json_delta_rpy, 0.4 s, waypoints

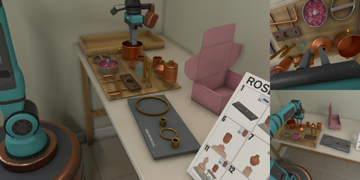R 578 87 151, 0 -1 -100, -12 99 -1, 26. Camera 324 -1004 531, 21 84 -49, 97 -23 2

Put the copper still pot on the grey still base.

{"arm": {"position": {"x": 43.1, "y": 104.0, "z": -42.3}, "rotation": {"roll": 0.5, "pitch": -0.1, "yaw": 1.3}}}
